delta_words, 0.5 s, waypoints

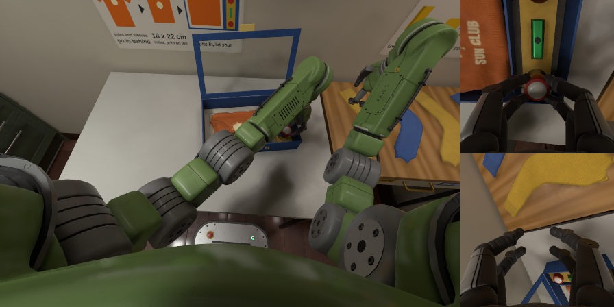R 446 491 471, 14 93 34, -36 37 -85, 41, tips 18 -29 147, 18 28 147, -18 29 147, -18 -28 147. L 212 599 390, 1 100 0, 100 -1 9, 21, tips 18 18 146, 18 -19 146, -18 -19 146, -18 18 146. Base. Camera 681, 0 90 44, 100 0 0

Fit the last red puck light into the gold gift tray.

R left 1 close 1t500500500i500500500m500500500r500500500 L left 2 down 4 close 14t500490496i501515495m501514495r501485495 B500500500
